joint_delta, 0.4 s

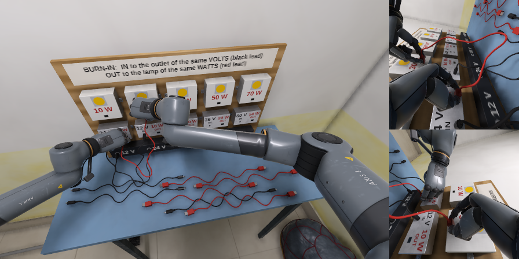R joints 65 25 -73 93 21 -34 9, 606 199 311, 68 17 -71, 1 97 24, 2, tips 13 32 123, 24 58 124, 6 45 63, -14 43 56. L joints 2 72 -33 102 -17 4 30, 582 311 188, 71 11 -69, -39 89 -25, 3, tips 14 -32 123, 24 -58 125, 6 -45 63, -14 -43 56. Torso joints 820. Base. Camera 128 2 726, 70 2 -72, 3 -100 0

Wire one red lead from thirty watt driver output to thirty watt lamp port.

R470476513463424529502498t507531487i498472485m500500500r500500500 L483429541466473516446497t507469487i498530484m500500500r500500500 B500500500
